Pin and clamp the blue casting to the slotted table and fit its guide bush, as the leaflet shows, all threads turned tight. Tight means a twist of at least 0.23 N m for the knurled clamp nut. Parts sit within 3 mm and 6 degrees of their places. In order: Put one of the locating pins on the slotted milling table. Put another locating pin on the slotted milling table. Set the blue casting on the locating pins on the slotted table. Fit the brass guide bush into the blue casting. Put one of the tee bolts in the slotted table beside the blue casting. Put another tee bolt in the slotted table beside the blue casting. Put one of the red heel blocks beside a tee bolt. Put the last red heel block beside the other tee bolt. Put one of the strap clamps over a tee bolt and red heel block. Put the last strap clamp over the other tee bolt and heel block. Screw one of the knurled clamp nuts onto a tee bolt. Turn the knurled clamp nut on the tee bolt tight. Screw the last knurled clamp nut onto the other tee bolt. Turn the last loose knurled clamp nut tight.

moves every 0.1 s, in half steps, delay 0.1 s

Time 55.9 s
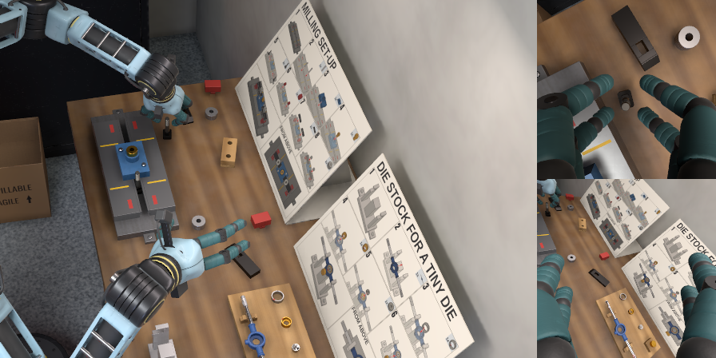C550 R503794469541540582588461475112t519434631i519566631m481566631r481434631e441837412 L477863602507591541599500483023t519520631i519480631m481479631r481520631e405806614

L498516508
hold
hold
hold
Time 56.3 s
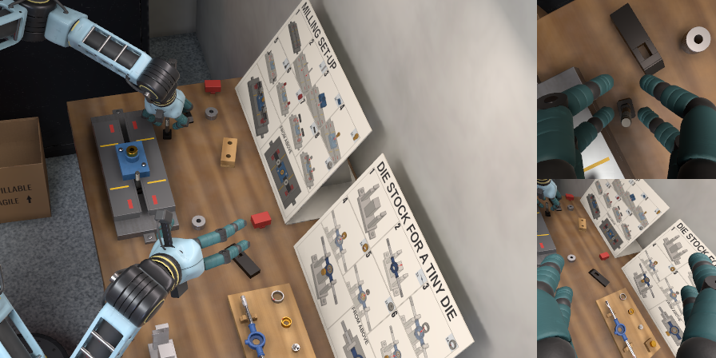C550 R503794469541540582588461475112t519434631i519566631m481566631r481434631e441837412 L477867604507591541599500483023t519520631i519480631m481479631r481520631e405807614

Lm500512498r500487497
Lm500517494r500483494
Lm500517494r500483494
Lm500516492r500484492
Lm500516492r500484492
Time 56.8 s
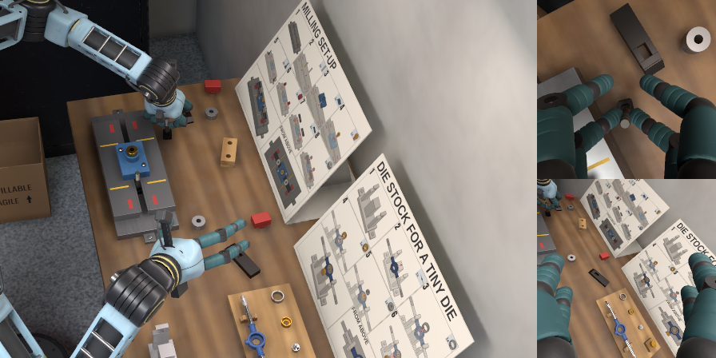C550 R503794469541540582588461475112t519434631i519566631m481566631r481434631e441837412 L477867604507591541599500483023t519520631i519480631m481489629r481510628e405807614

hold
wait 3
L497486501
L497470501
L495446501500498500500
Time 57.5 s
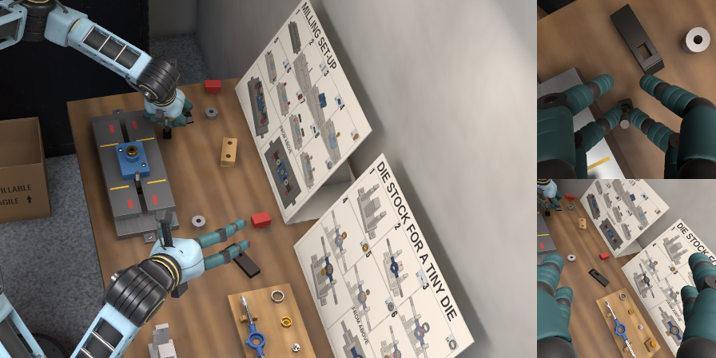C550 R503794469541540582588461475112t519434631i519566631m481566631r481434631e441837412 L477866604507591541599500483023t519520631i519480631m481489629r481509628e405807614

L486428504500494500500
L464422509500490500500
L442428517500486500500
L416448525499484502500
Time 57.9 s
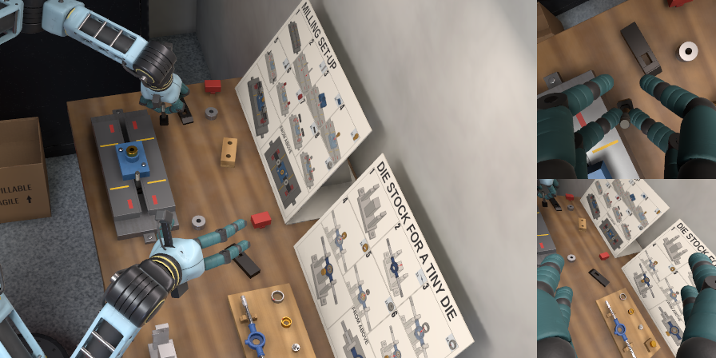C550 R503794469541540582588461475112t519434631i519566631m481566631r481434631e441837412 L474855605506591541599500487023t519520631i519480631m481489629r481509628e403804616

L398470531499482502500
L390498533501480503500
L393522532501480503500
L416544525501484503500
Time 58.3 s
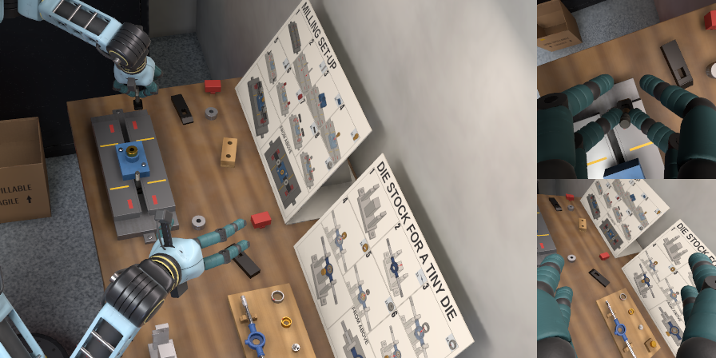C550 R503794469541540582588461475112t519434631i519566631m481566631r481434631e441837412 L458851610502591542600499497023t519520631i519480631m481489629r481509628e390800622

L444558516499488502500
L470558508
L487548502
L494532499
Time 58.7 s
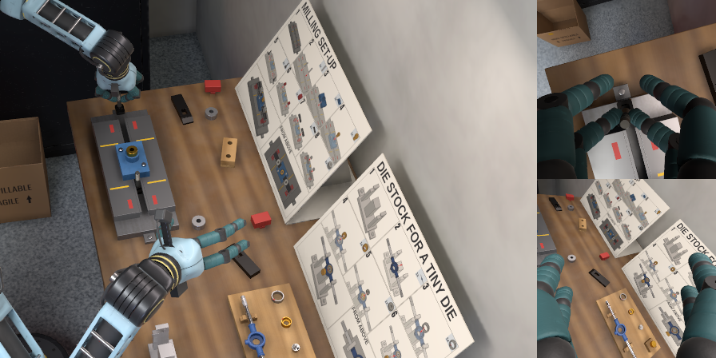C550 R503794469541540582588461475112t519434631i519566631m481566631r481434631e441837412 L449860613498591541600500503023t519520631i519480631m481489629r481509628e381799623

L497520498
L500510493
L503504488
hold
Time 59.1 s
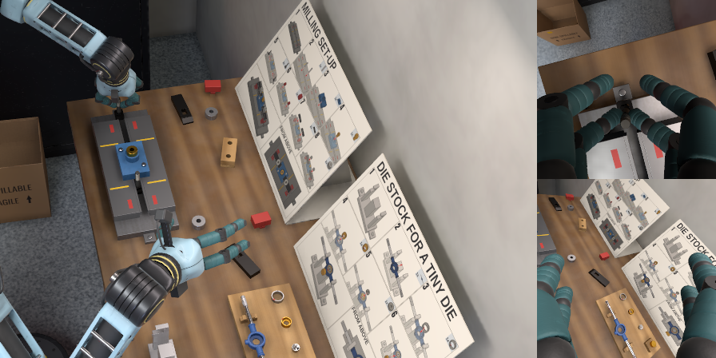C550 R503794469541540582588461475112t519434631i519566631m481566631r481434631e441837412 L449863613498591541600500503023t519520631i519480631m481489629r481509628e381801623

hold
hold
hold
L500500496
L501502494500502500500
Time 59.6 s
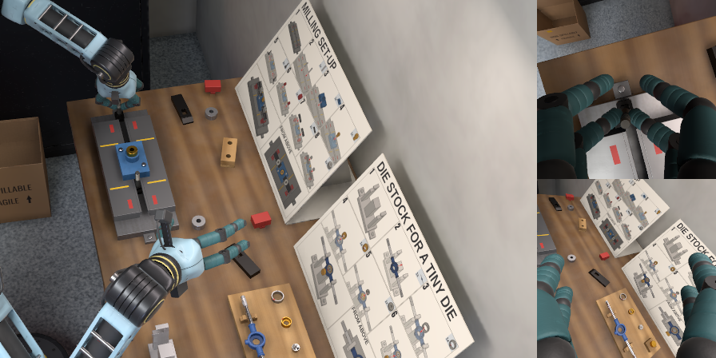C550 R503794469541540582588461475112t519434631i519566631m481566631r481434631e441837412 L449863612498591541600500503023t519520631i519480631m481489629r481509628e382801623

L502502489
L504502486
L503500483
L503500483
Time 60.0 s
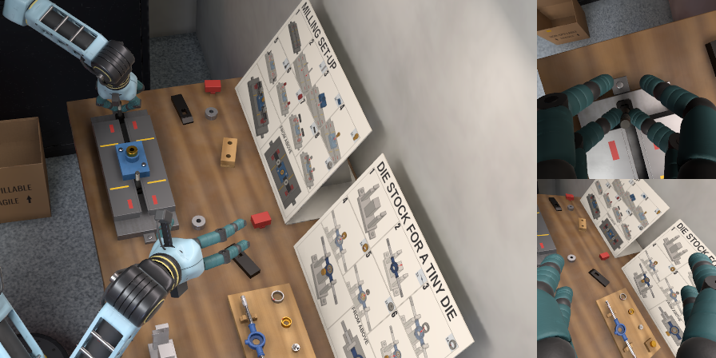C550 R503794469541540582588461475112t519434631i519566631m481566631r481434631e441837412 L450863610498591541600500503023t519520631i519480631m481489629r481509628e383802623

L502502485
L504502486
L503502488
L501500491
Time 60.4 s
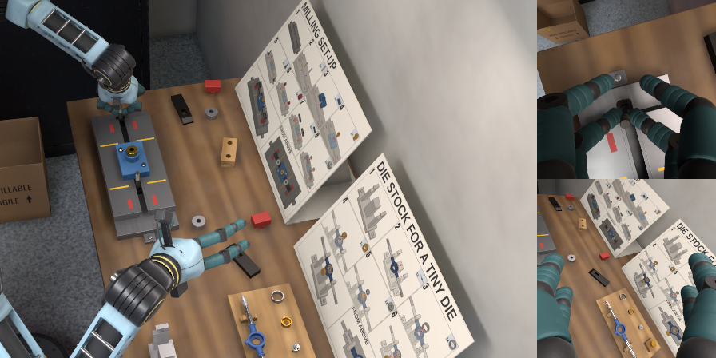C550 R503794469541540582588461475112t519434631i519566631m481566631r481434631e441837412 L450863608498591541600501503023t519520631i519480631m481489629r481509628e385802622

hold
L499502497
hold
hold
L501500491
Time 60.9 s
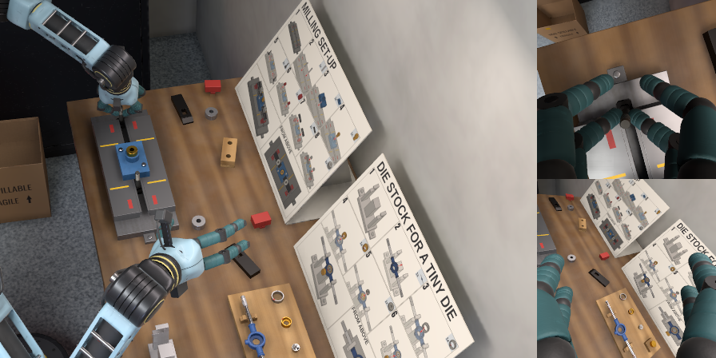C550 R503794469541540582588461475112t519434631i519566631m481566631r481434631e441837412 L451863607499591541600500503023t519520631i519480631m481489629r481509628e386803622

L504500481
L508500467e527504493
L512500456
L514500448
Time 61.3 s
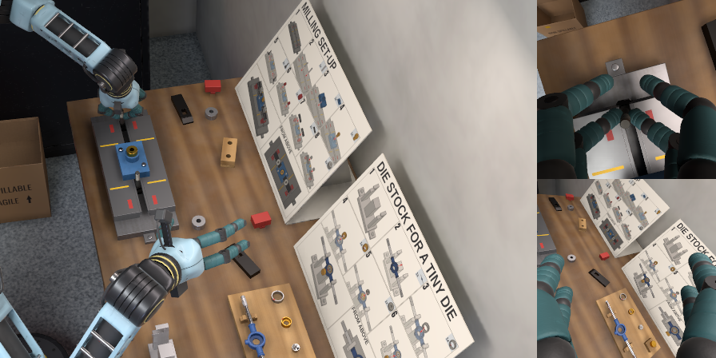C550 R503794469541540582588461475112t519434631i519566631m481566631r481434631e441837412 L451863604498591541600501503023t519520631i519480631m481489629r481509628e387804621

L515500446
L516500445
L515500446
L513500454
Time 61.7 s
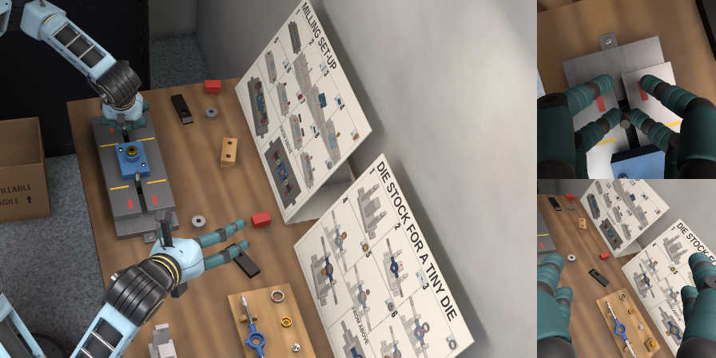C550 R503794469541540582588461475112t519434631i519566631m481566631r481434631e442837412 L454863595498591541600501503023t519520631i519480631m481489629r481509628e394806619

L509500466
L503500479501500498500
hold
hold
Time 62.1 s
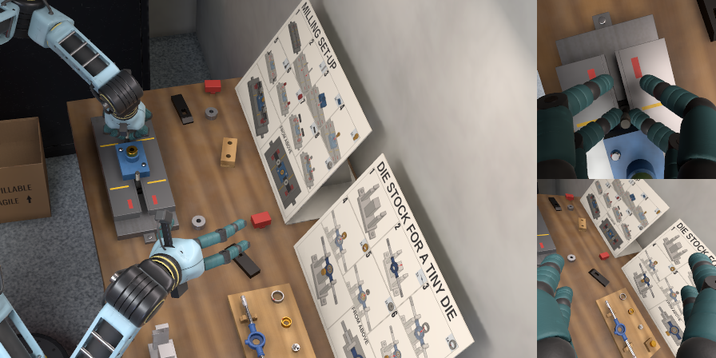C550 R503794469541540582588461475112t519434631i519566631m481566631r481434631e441837412 L456863589499591542600500503023t519520631i519480631m481489629r481509628e399808616

L498500499
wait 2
Lm500493500r500508499
Lm500492499r500507498
Lm500493498r500507498
Lm500494500r500507500
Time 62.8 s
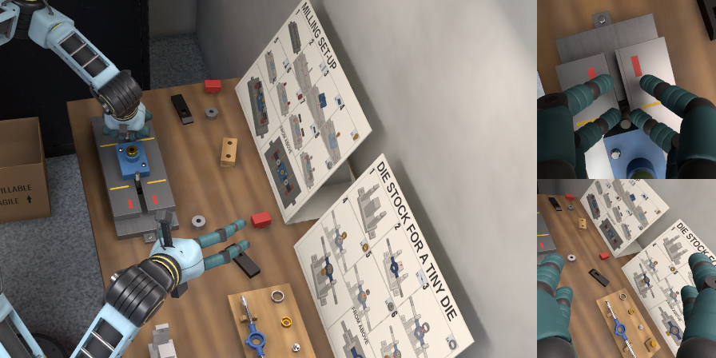C550 R503794469541540582588461475112t519434631i519566631m481566631r481434631e441837412 L456863589499591542600500503023t519520631i519480631m481486628r481513627e399808616

Lm500500502r500502503
Lm500503503r500498503
hold
Lr500498502
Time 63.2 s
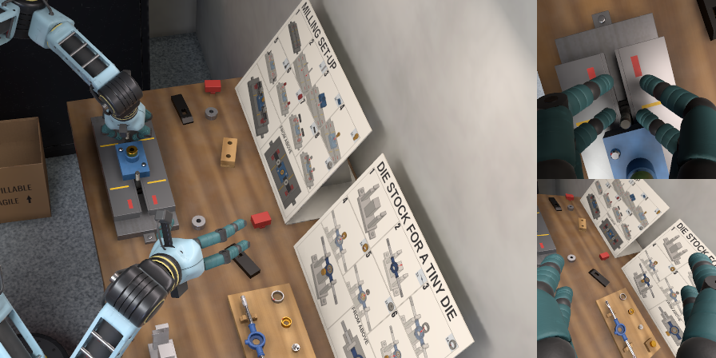C550 R503794469541540582588461475112t519434631i519566631m481566631r481434631e441837412 L456863589499591542600500503023t519520631i519480631m481482629r481517629e399808616

Lm500501501
hold
Lr500500501
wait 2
L498480499t500506500i500494500m500489500r500510500
L498460499
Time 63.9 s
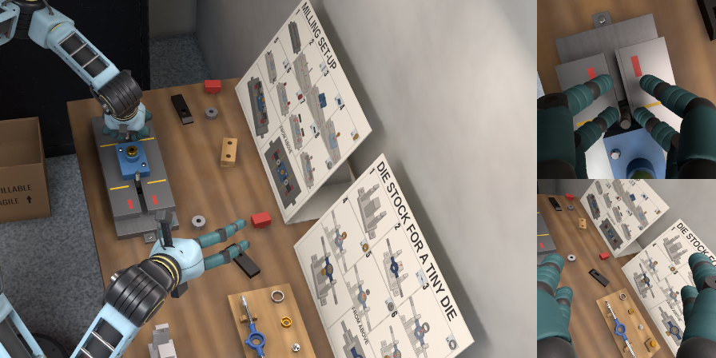C550 R503794469541540582588461475112t519434631i519566631m481566631r481434631e441837412 L456863589499591542600500503024t519520631i519480631m481484631r481516631e399808616

L498444499m500491500r500509500e505472507
L501440498500502500500i500497500e513462505
L518448485500506500500r500502500e529458498
L538462467498512499500e549456487
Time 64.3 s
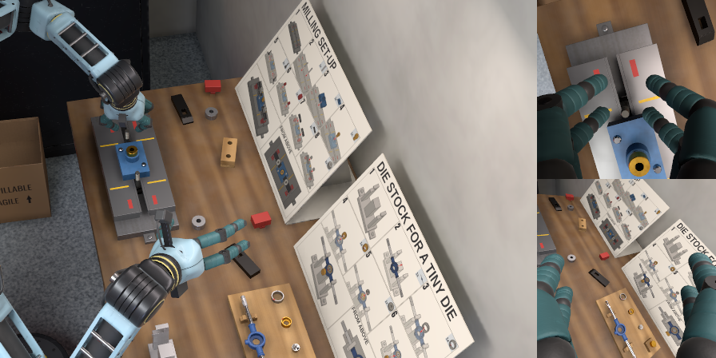C550 R503794469541540582588461475112t519434631i519566631m481566631r481434631e441837412 L456854588500591542600500502035t519526631i519475631m481474631r481525631e400804617

L562474446498524499500e566462474
L580484431497534498500e577476459
L590490421498544496500
L594494416497550494500
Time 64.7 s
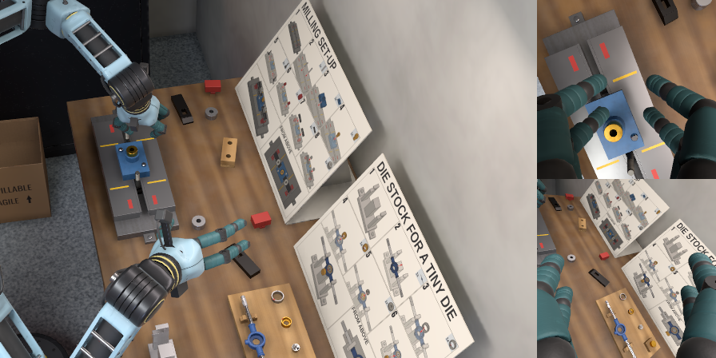C550 R503794469541540582588461475112t519434631i519566631m481566631r481434631e441837412 L467850579505591540599500487036t519526631i519474631m481474631r481526631e410798614

L594496416499556490500
L594498416502560489500
L595500417505562487500
L595500417508562486500
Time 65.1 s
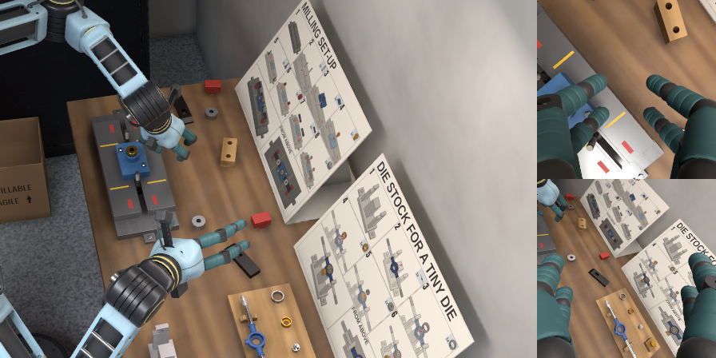C550 R503794469541540582588461475112t519434631i519566631m481566631r481434631e441837412 L484850565521591536590496457036t519526631i519474631m481474631r481526631e421797604

L595502417511562485500
L597502418513562487500
L598506421515560486500
L599514426515556486500
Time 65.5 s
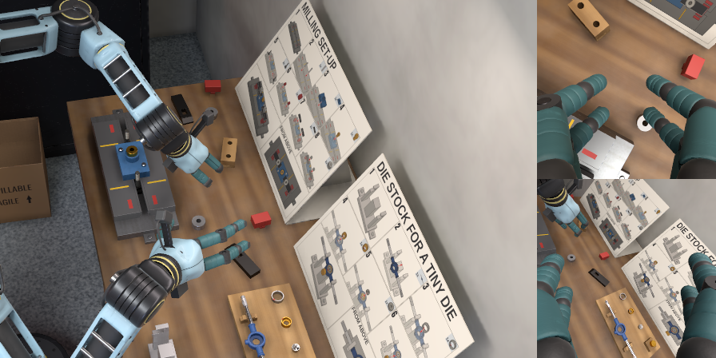C550 R503794469541540582588461475112t519434631i519566631m481566631r481434631e441837412 L501850551539587531569495428036t519526631i519474631m481474631r481526631e430796594

L600526436515550486500
L599536449515542486500
L588548468513534487500
L571552486509526489500
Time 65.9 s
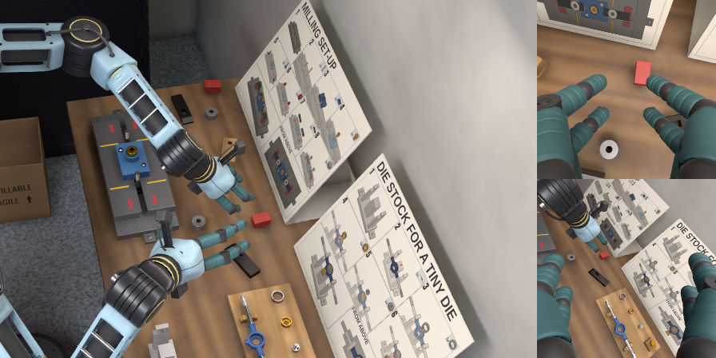C550 R503794469541540582588461475112t519434631i519566631m481566631r481434631e441837412 L519855540552581527546499411036t519526631i519474631m481474631r481526631e437797581

L550548502
L532538509
L516524509
L506512506501502498500
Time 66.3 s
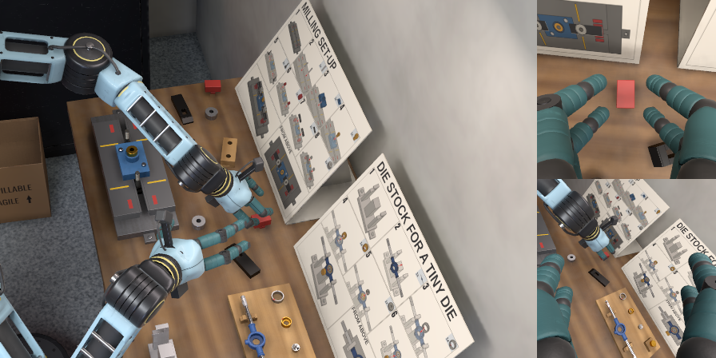C550 R503794469541540582588461475112t519434631i519566631m481566631r481434631e441837412 L528862539557579524539501408036t519526631i519474631m481474631r481526631e438801573

hold
hold
hold
L508516507498500499500
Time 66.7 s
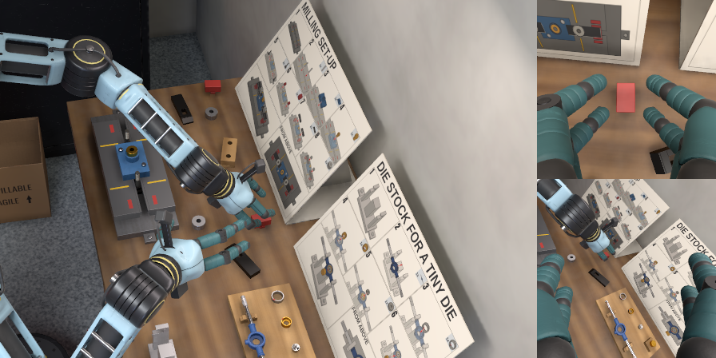C550 R503794469541540582588461475112t519434631i519566631m481566631r481434631e441837412 L529863539557578525538501408036t519526631i519474631m481474631r481526631e439802572

L520530514
L526538515
L522532513499500497500
L514520508
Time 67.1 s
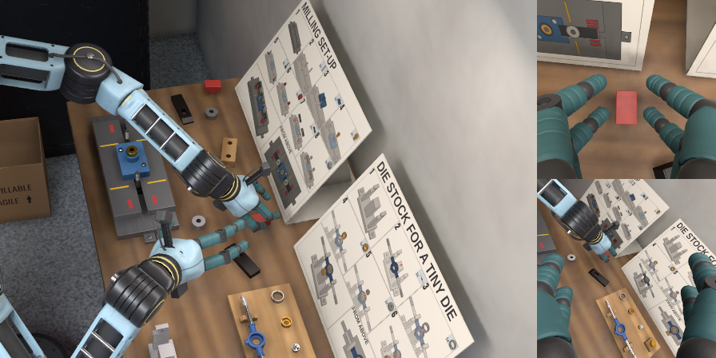C550 R503794469541540582588461475112t519434631i519566631m481566631r481434631e441837412 L533868541557578524538500408036t519526631i519474631m481474631r481526631e439804569

hold
hold
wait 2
Lm500508501r500491501
Lm500517495r500483495
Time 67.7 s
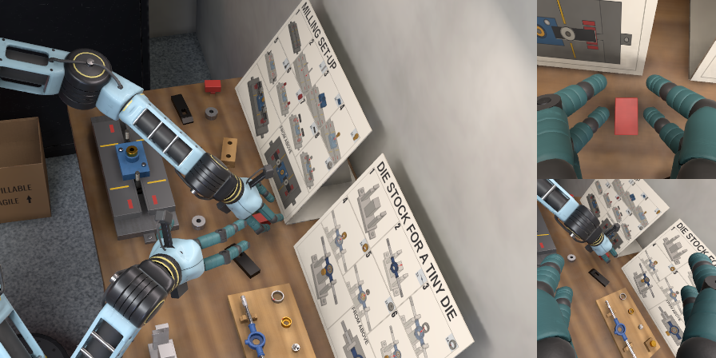C550 R503794469541540582588461475112t519434631i519566631m481566631r481434631e441837412 L534870542558578524538500408036t519526631i519474631m481474631r481526631e439805566

Lm500517495r500483495
Lm500517494r500483494
Lm500516494r500484494
Lr500484493
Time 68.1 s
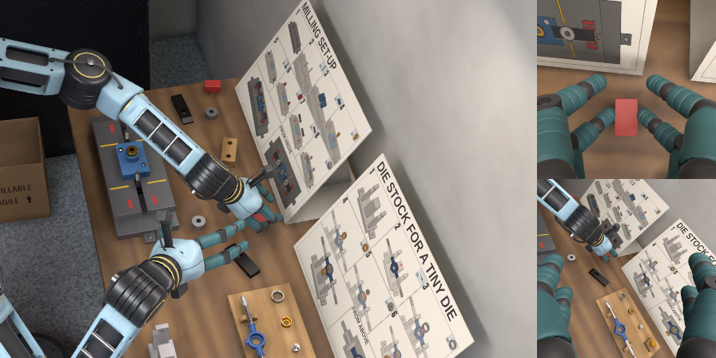C550 R503795469541540582588461475112t519434631i519566631m481566631r481434631e441837412 L534870542558578524538500408036t519526631i519474631m481482630r481518630e439805566

Lm500516493
hold
hold
L496484502
L495468501
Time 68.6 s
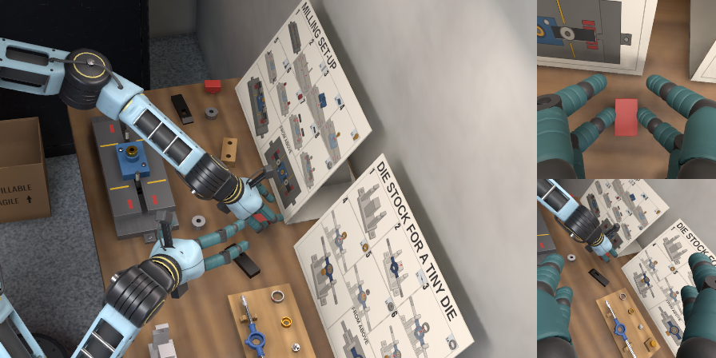C550 R503794469541540582588461475112t519434631i519566631m481566631r481434631e441837412 L534870542558578524538500408036t519526631i519474631m481482630r481517630e439805566

L485446503
L471430502
L441426505500502500500
L413430507500504500500
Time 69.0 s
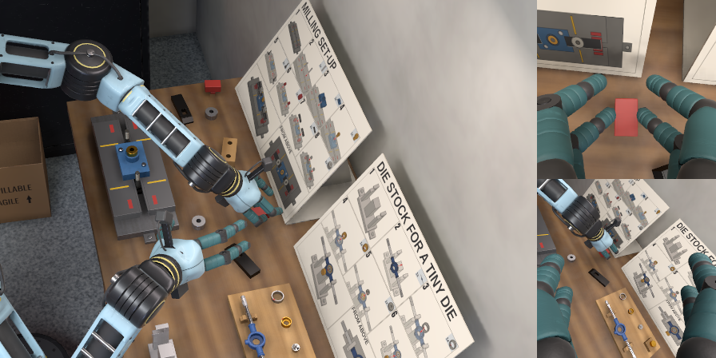C550 R503795469541540582588461475112t519434631i519566631m481566631r481434631e441837412 L532863542558578524538500407036t519526631i519474631m481483630r481517630e439802571

L388448509499506502500
L375464508499506502500
L369480506501506503500
L368490508501506503500
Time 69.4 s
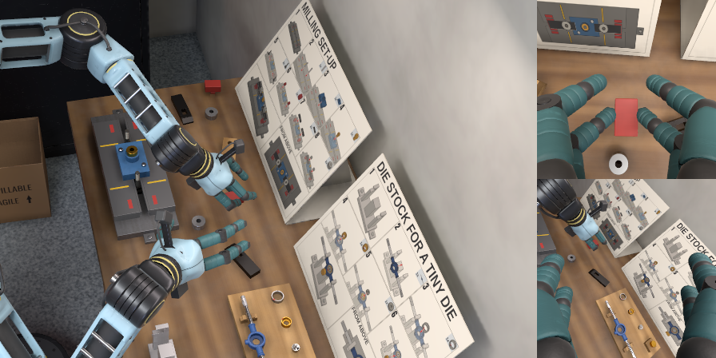C550 R503794469541540582588461475112t519434631i519566631m481566631r481434631e441837412 L516853543560577521535499406036t519526631i519474631m481483630r481517630e434797588

L366498507
L366502507501504503500
L367506505501504503500
L371510506501504503500
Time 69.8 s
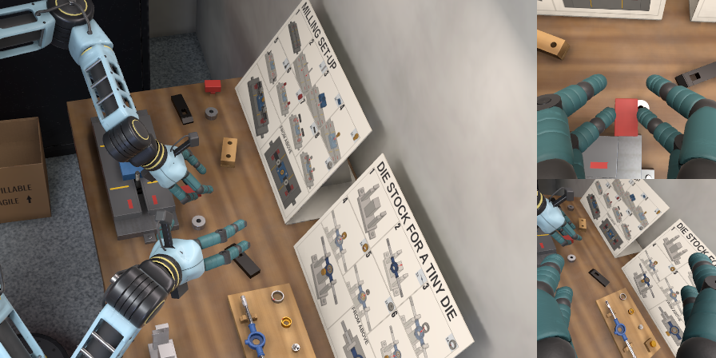C550 R503794469541540582588461475112t519434631i519566631m481566631r481434631e441837412 L494852544560577520532499405036t519526631i519474631m481483630r481517630e426796600

L388520506
L409526505499502502500
L442534503
L470536503
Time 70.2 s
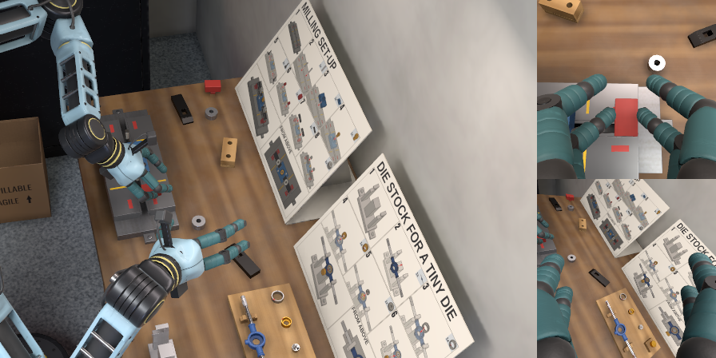C550 R503794469541540582588461475112t519434631i519566631m481566631r481434631e441837412 L475855544560578518529499404036t519526631i519474631m481483630r481517630e419798606

L488528500502500501500
hold
hold
hold
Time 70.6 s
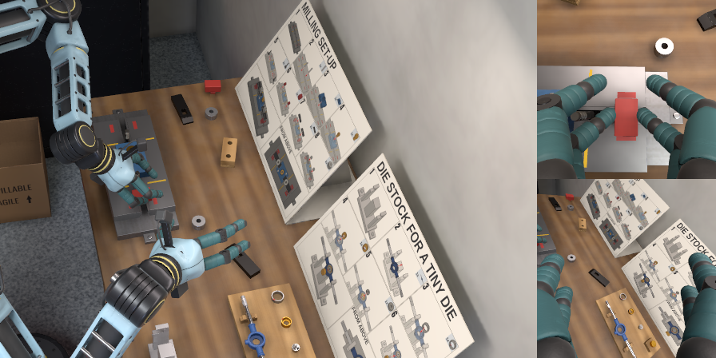C550 R503794469541540582588461475112t519434631i519566631m481566631r481434631e441837412 L471860545560578518529500404036t519526631i519474631m481483630r481517630e418800606

hold
L499500502499500502500
L499502502497500505500
L501506503
L499510502498500503500
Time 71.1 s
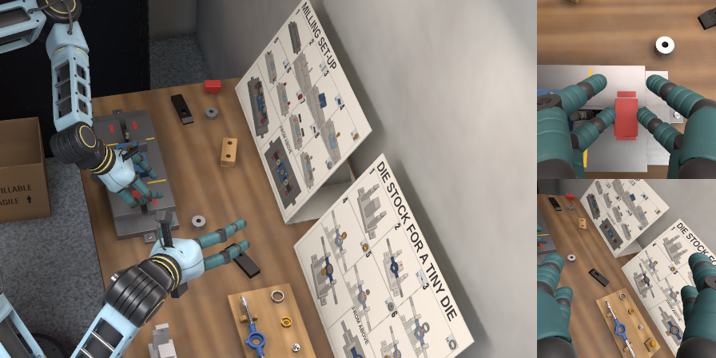C550 R503794469541540582588461475112t519434631i519566631m481566631r481434631e441837412 L471860545559579518529500404036t519526631i519474631m481483630r481517630e418800607

L499512502
L497514501
L497510501
hold
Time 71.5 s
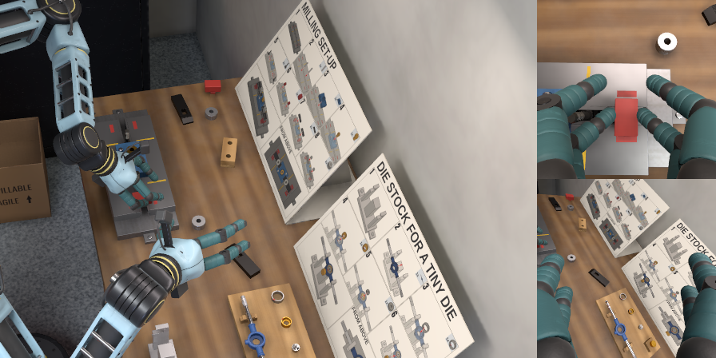C550 R503794469541540582588461475112t519434631i519566631m481566631r481434631e441837412 L472862545558580517529499404036t519526631i519474631m481483630r481517630e418801607

hold
Lm500495500r500505500
Lm500489500r500510499
Lr500509499
L498500499m500491500r500510499
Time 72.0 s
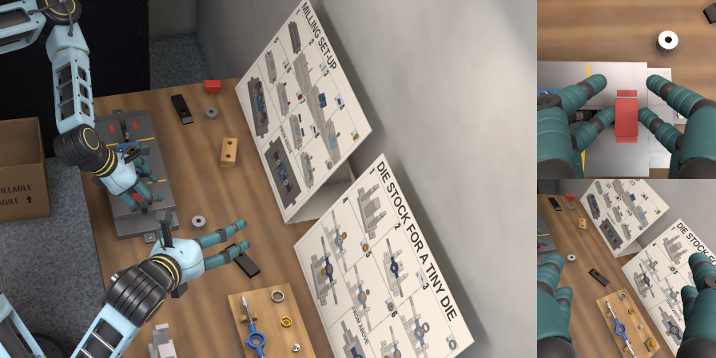C550 R503794469541540582588461475112t519434631i519566631m481566631r481434631e441837412 L471863545558580517529499404036t519526631i519474631m481479630r481520630e418802606

Lm500499501r500502501
Lm500503501r500499502
Lr500496502
hold
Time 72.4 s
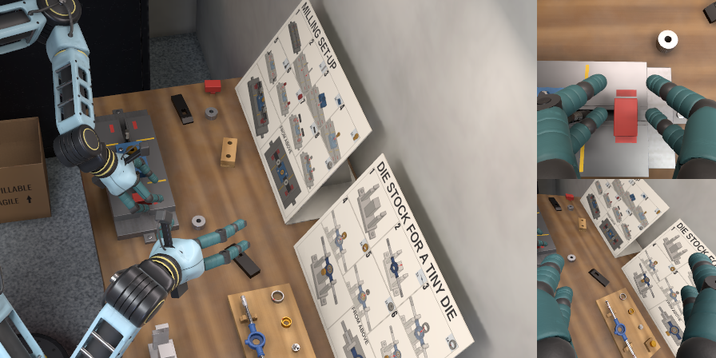C550 R503794469541540582588461475112t519434631i519566631m481566631r481434631e441837412 L471863545558580517529499404036t519526631i519474631m481473630r481527630e418802606

hold
hold
L497476501m500498500r500502500e502482504
L499454506
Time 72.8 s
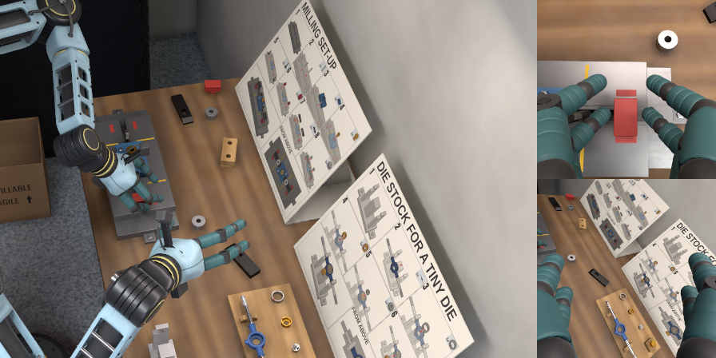C550 R503794469541540582588461475112t519434631i519566631m481566631r481434631e441837412 L471863545558580517529499404036t519526631i519474631m481476631r481524631e418802606

L503440523
L508440546500502500500
L514452578499504502500
L519466606501504503500
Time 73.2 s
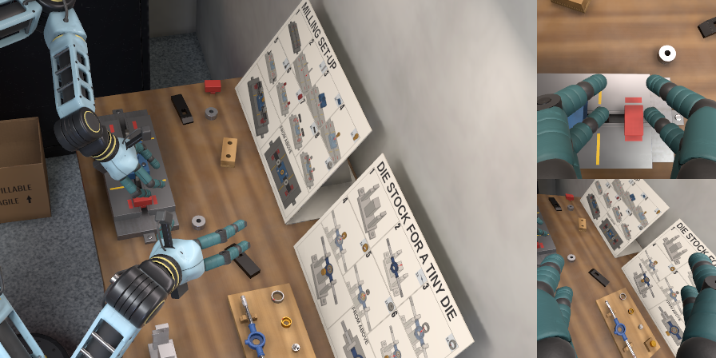C550 R503794469541540582588461475112t519434631i519566631m481566631r481434631e441837412 L473854549558580517529499404036t519526631i519474631m481474631r481526631e416796609

L523480623501504503500
L523488627501504503500
L525494628501506503500
L525496628501506503500
